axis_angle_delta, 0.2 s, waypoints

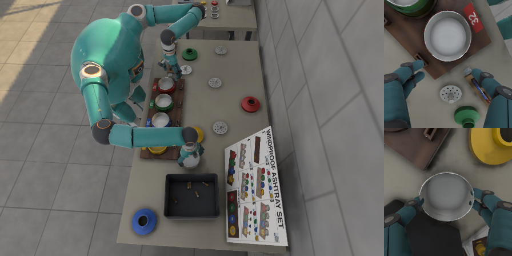R 580 -380 61, 1 0 -100, 58 82 1, 83, tips 0 -53 146, 12 48 147, -12 47 146. L 320 65 96, -1 -3 -100, -91 42 0, 85, tips 0 52 145, 12 -50 147, -12 -51 147. Base. Camera 701 -698 992, -16 45 -88, 95 31 -1

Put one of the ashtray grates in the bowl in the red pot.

right position: -5.4 0.4 2.0; rotation: 0.72 0.60 -0.35 0.1; gripper: 6.8; thumb: 0.0 1.9 -0.1; index: 0.0 -1.7 -0.1; middle: 0.0 -1.3 -0.1
left position: 1.9 6.5 -0.5; rotation: -0.92 0.39 0.00 2.5; gripper: 7.1; thumb: 0.0 -0.4 0.0; index: 0.0 1.2 0.0; middle: 0.0 1.2 0.0
base: 0.0 0.0 0.0
